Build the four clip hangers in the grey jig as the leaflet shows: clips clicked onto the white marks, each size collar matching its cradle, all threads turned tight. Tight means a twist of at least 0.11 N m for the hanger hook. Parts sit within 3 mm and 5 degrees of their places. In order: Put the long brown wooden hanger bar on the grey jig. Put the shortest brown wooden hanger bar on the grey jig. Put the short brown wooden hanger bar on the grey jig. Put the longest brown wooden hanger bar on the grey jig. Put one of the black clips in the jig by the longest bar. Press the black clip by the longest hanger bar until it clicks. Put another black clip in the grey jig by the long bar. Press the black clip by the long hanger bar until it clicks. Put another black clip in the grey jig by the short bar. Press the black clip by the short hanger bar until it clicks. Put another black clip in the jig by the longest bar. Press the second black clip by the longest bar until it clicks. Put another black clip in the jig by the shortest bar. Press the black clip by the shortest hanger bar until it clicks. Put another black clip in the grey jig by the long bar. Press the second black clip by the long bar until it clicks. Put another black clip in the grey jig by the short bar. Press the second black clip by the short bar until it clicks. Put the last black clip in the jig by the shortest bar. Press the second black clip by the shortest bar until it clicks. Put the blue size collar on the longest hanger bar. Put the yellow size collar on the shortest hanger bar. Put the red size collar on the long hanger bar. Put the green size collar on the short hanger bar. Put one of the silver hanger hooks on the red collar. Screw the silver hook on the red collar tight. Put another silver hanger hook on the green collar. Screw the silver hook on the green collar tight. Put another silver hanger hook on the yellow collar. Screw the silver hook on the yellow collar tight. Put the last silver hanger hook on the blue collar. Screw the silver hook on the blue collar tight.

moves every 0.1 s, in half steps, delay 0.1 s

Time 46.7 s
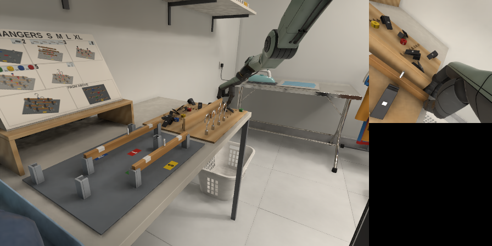C521 R563581544500600501412499548006t520544648i531569649m509569650r487549576e590499451

R498468499r500500497
R500450500r500501497
R501444498r500501497
R501462498
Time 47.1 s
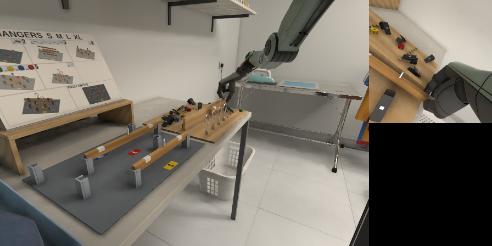C521 R563572544500600501412499548006t520544648i531569649m509569650r487549572e590502449

R500486500500500500500r500501497
hold
hold
R493470489r500501498
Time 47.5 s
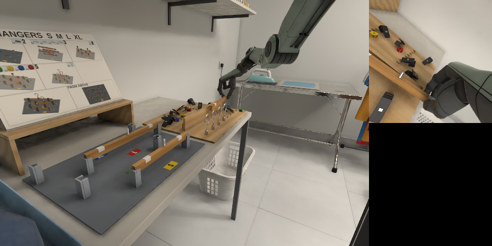C521 R563569544500600501412499548006t520544648i531569649m509569650r486550569e590504447

R485440476
R477432461
R472438451
R463446444
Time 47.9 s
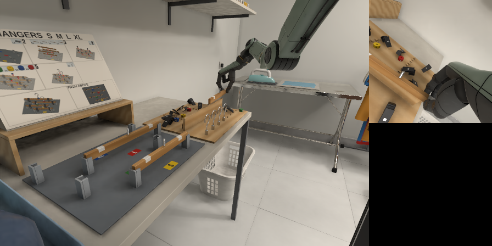C521 R559557538500600502412499548006t520544648i531569649m509569650r486551567e588509442

R454460429
R446476413
R439490401496502501500
R435496395
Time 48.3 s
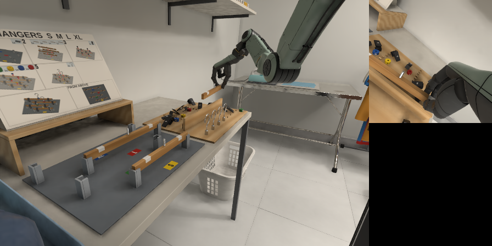C521 R549550521500600502412499548006t520544648i531569649m509569650r486551567e584518430

R435500395
R437502396
R435502393497500501500
R435500395497502501500
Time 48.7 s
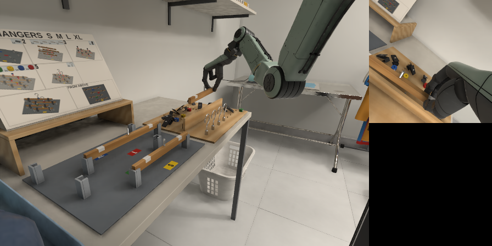C521 R536550501500600501413499549006t520544648i531569649m509569650r486551567e580527413

R435500395
R435500395
R436500398
R436500398497500501500
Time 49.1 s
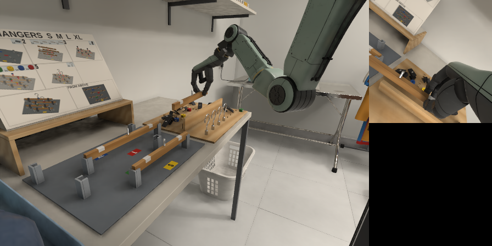C521 R520550475500600501413499550006t520544648i531569649m509569650r486551567e578533396

R437500396
R437500396497502501500
R436500398
R438498398
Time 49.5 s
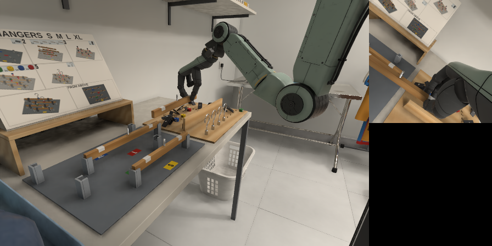C521 R506550452500600501414499551006t520544648i531569649m509569650r486551567e580535383

R440498399
R439500401
R439500403
R439500403497502501500
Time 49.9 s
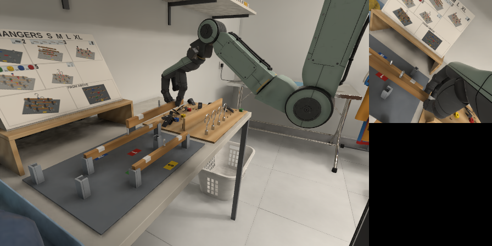C521 R492549430500600501414499551006t520544648i531569649m509569650r486551567e582536377

R439502401
R441504403
R448524414
R455552429
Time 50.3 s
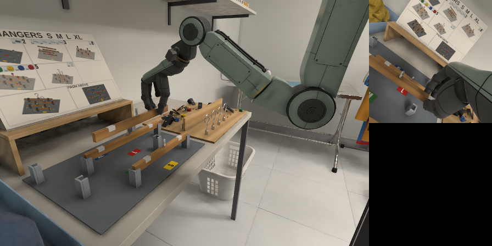C521 R479550409500600500415499552006t520544648i531569649m509569650r486551567e579536375

R472566455
R491562482
R501540498
R501516503
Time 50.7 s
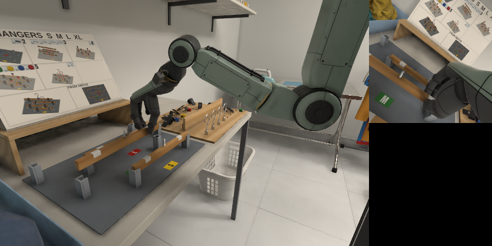C521 R474564400500600500415500552006t520544648i531569650m509569650r486551567e581536374

Rt504527489i497487495m498486493
R499500502499500502500
hold
hold
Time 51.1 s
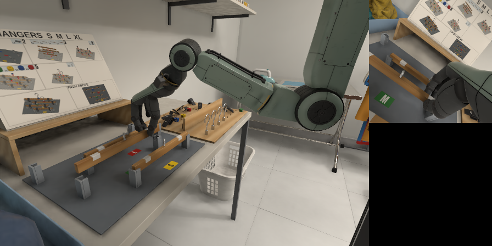C521 R473564401499600500415499552006t520544648i531569650m508569649r486551567e582536374

R502502501
R500504500
R500506500499500502500
R500508500
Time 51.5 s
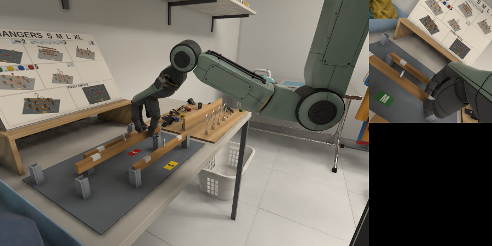C521 R473565401499600500415499552006t520544648i531569650m508569649r486551567e582536374

R500508500
R500508500
R500508500501500503500
R500506500
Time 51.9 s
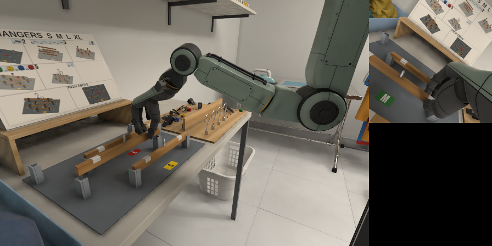C521 R473567401498600500415499552006t520544648i531569650m508569649r486551567e583536373

R501506498
R501508498
R500512500
R499514502
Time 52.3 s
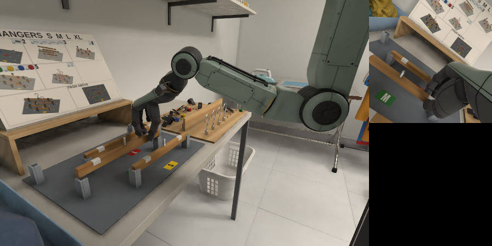C521 R473569401497600500415497552006t520544648i531569650m508569649r486551567e585536373

R500518500
R502522501
R502514501
hold
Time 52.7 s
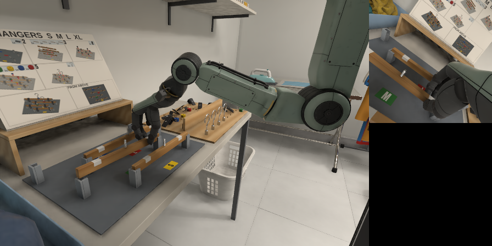C521 R473572401496600500415497552006t520544648i531569649m508569649r486551567e585536373

Rt503527489
hold
hold
R502504501
R501496498503500497500
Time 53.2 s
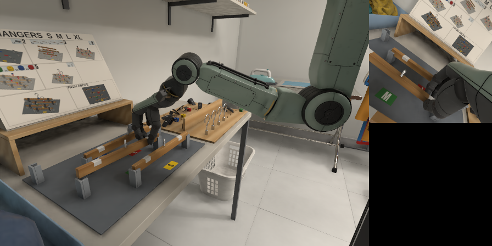C521 R473572401496600500415497552006t520544648i531569649m508569650r486551567e586536373

R501488498503498497500
R500482500503498497500
R500480500503498497500
R500480500503498497500
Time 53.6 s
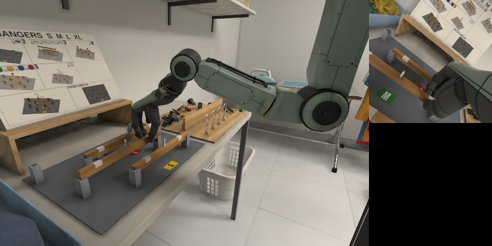C521 R473569400499600502414498551006t520544648i531569650m508569650r486551567e584536373

R500486500
hold
hold
hold
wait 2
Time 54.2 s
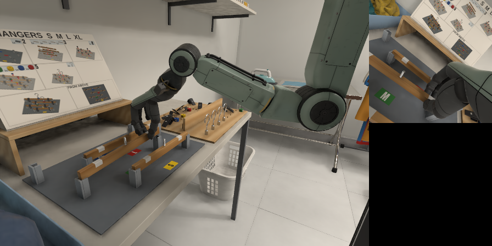C521 R473567401500600503414498550006t520544648i531569650m508569649r486551567e583536373

R500500500497500501500
Rt502527489
hold
R500500500499500502500
R500502500
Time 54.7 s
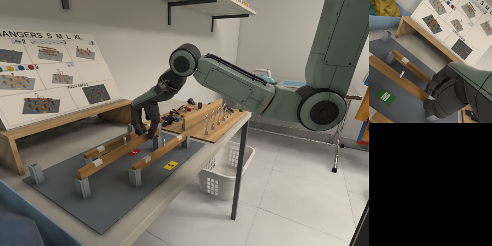C521 R473567400499600502413498550006t519544648i531569650m508569649r486551567e583536373

hold
hold
R502500501497500501500
hold
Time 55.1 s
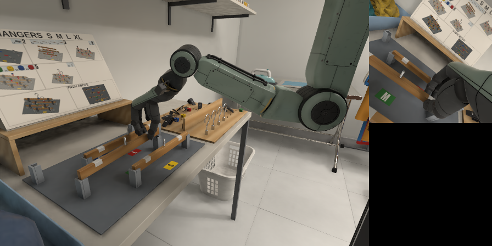C521 R473568400499600502414498550006t519544648i531569650m508569649r486551567e584536373

R500500500
hold
hold
R500500500497500501500
hold
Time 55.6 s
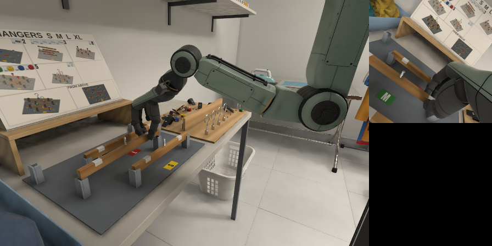C521 R473568400498600501413498550006t519544648i531569650m508569649r486551567e584536373

hold
R500500500
R500502500499500502500
hold
R500500500497500501500
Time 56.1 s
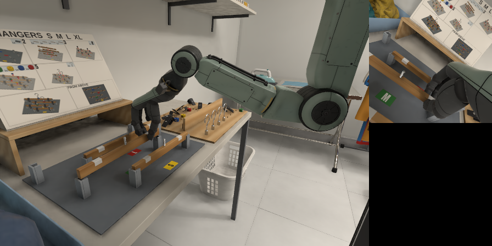C521 R473568400497600500414497550006t519544648i531569650m508569649r486551567e584536373

hold
R500500500
R500502500
R500506500
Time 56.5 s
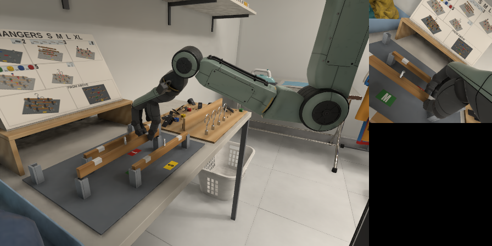C521 R473568400497600499414497550006t519544648i531569650m508569649r486551567e585536373

R500510500
R500514500
R502518501
R502518501
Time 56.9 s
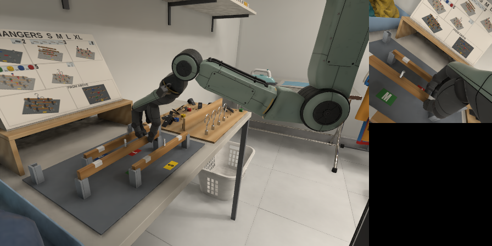C521 R473570400497600499414498550006t519544648i531569650m508569649r486551567e585536373

R500510500
Rt502526489i498486494
hold
hold
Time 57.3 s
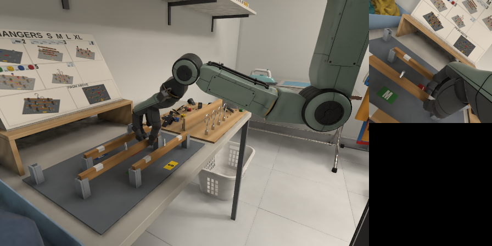C521 R473573400497600499414497550006t519544648i531569649m508569649r486551567e586536373

Rt501514496i498493498m500493497
Rt500501500i499500500m500500501
Rt500499500i500501500m500501500
Ri500501500
Rt500500499m500501499
Rt500500499i500501500
Rt500495500i500505500m500505500r500500501
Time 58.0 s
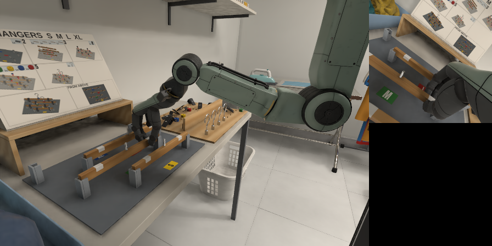C521 R473573400497600499414497550010t519541648i531571650m508571650r486551567e586536373

Rt500490500i500510500m500509500r500498506
Rt500489500i500512500m500511500r500497508
Rt500489500i500511500m500511500r500497508
Rt500490500i500510500m500510500r500499506
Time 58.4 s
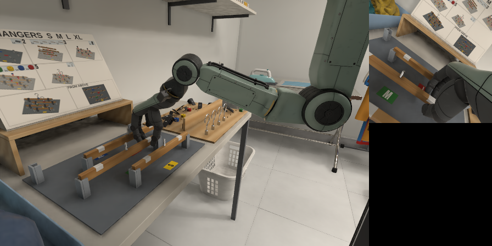C521 R473573400497600499414497550028t519533648i531580650m508579649r487549572e586536373

Rt500489500i500510500m500510500r500500504
Ri500506500r500501503
hold
Rr500500501
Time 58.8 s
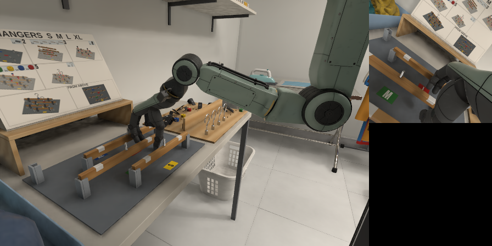C521 R473573400497600499414497550053t519520648i531593650m508592649r487548579e586536373

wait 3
R500498500
hold
R500482500
R501454503
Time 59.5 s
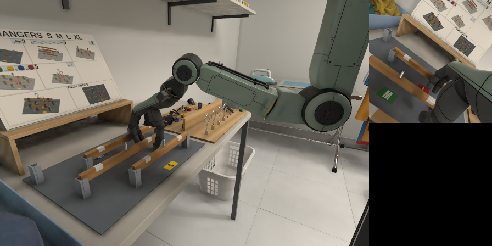C521 R473572400497600499414497550055t519519648i531593650m508593649r487548580e586536373

R512444521500492500500
R530458551500480500500
R542476572500472500500
R546488580501470498500
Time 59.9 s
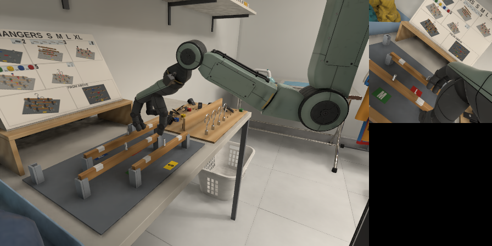C521 R476563406496600499410497544055t519519648i531593650m508593649r487548580e585536373

R544494579501472498500
R544498579501470498500
R548500580503468497500
R549498583503468497500
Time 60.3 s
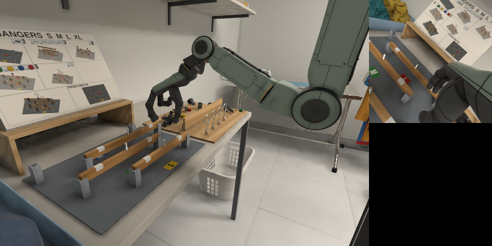C521 R487561423497600498402497522055t519519648i531593650m508593649r487548580e584536375

R551496590501468496500
R554498595501466496500
R555498597503464497500
R552502592501464498500
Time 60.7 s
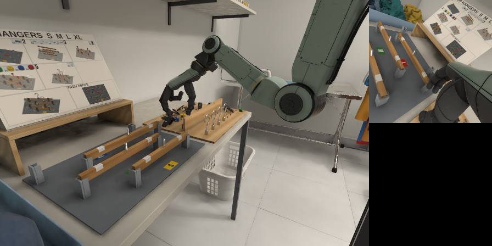C521 R498561443498600499400498496055t519519648i531593650m508593649r487548580e578535385

R538518567501474498500
R522532536501486496500
R508524513
hold
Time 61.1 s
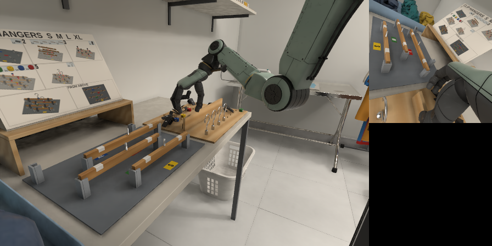C521 R507564457499600499403499476055t519519648i531593650m508593649r487548580e574532397

hold
hold
R500528500
R501552498
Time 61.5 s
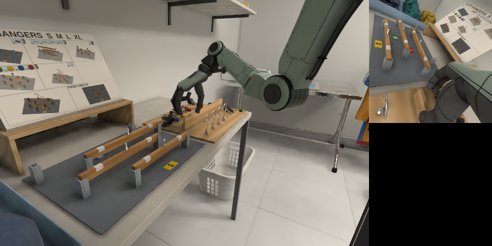C521 R507565458500600500403500476055t519519648i531593650m508593649r487548580e574532397

R501554496
R501544498
R500540500
R502534501
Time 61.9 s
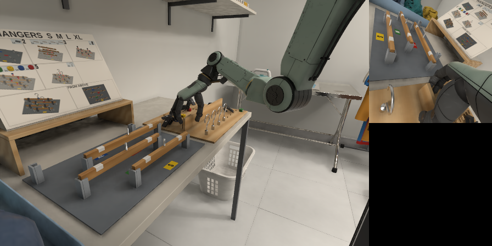C521 R507575458500600499403500476055t519519648i531593650m508593649r487548580e575533395

R505522506
R506512513
R512504523
R516500528
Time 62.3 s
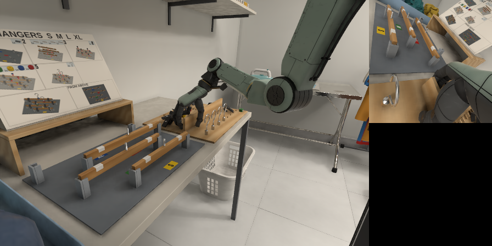C521 R508581459500600499403500476055t519519648i531593650m508593649r487548580e575533395

R517500533
R518500535
R518500535
R518500535
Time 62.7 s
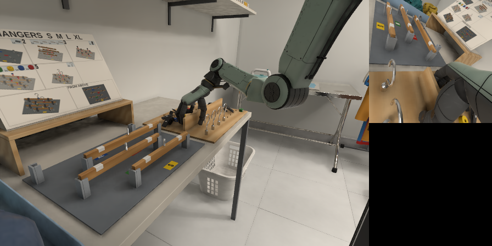C521 R512582466500600499403499476055t519519648i531593650m508593649r487548580e575531400

R518500535
R519500533
R518500535t500500501
R518500535
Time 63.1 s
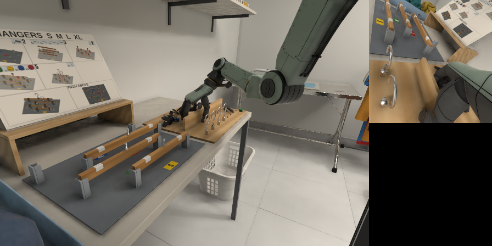C521 R516581473500600499403500476055t519519648i531593650m508593649r487548580e575530406

R518500535
R519500533t499499500
R518502535
R518502535
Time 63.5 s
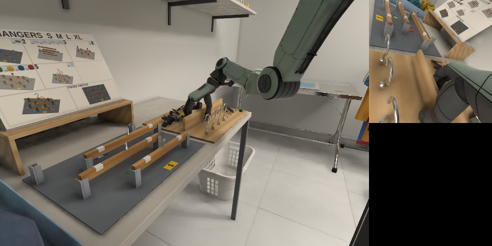C521 R520581481500600500403500476054t520520649i531593650m508593649r487548580e575527412

R518500535
R518500535t498498500
R518502535
R517500531t498498500
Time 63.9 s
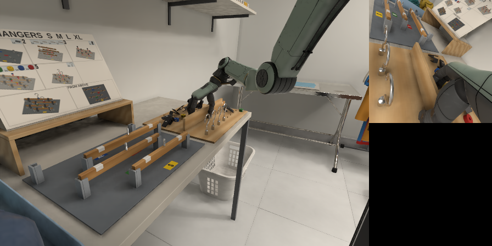C521 R524581489500600499403500476054t520520649i531593650m508593649r487548580e575524418

R510490520
R502476507
R499450502t501500500
R500428500t501501500
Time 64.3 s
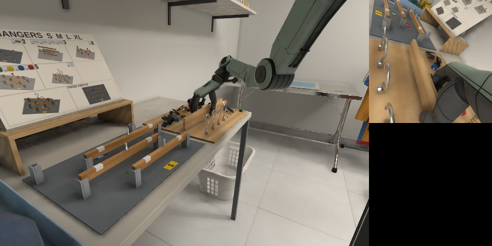C521 R527579493500600499403500476056t518518649i531593650m508593649r487548580e575522422

R500426500
R500440500
R498466499
R498490499
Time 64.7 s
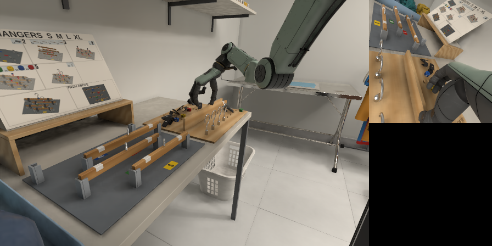C521 R527566493500600500403500476055t519519649i531593650m508593649r487548580e575522423

hold
hold
R515500526500510500500t500504500i500497500m500497500
R531500554500524500500t500507500i500493500m500494500
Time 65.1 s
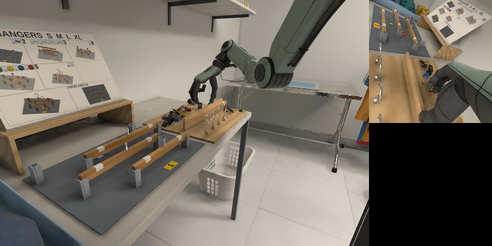C521 R527563493500600500403500476055t519519649i531593650m508593649r487548580e575522424

R543500575500534500500t500510500i500491500m500491500
R552502588500540500500t500511500i500490500m500490500
R556502595500542500500t500501500i500499500m499500500
R555500597502544501500t501510498i499495499m500496499r500500498
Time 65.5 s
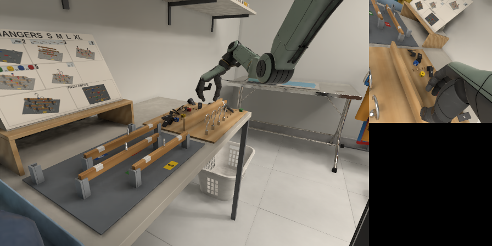C521 R535563508500600499400500500036t519529649i531584650m508584649r487548580e579518430

R555500597503544499500t500501500i500498500m500498500r500500499
R555500597503544499500t500503500i500496500r500500501
R553500597503542499500t500500501i500497501m500497501r500500501
R551502590504540499500t501508498i500497499m500497499r500500499
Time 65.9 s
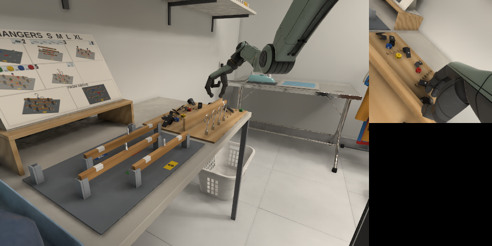C521 R546564527500600498404500528028t520533648i530580650m508581649r487548579e583511440

R538514565504530499500t500500501i500499500m500499500r500501500
R521524538503518499500t500501500i500499500m500499500r500500501
R507518517503508499500t500508498i499495499m500495499r500500498
Rt500499500i500500501m500499500r500499500
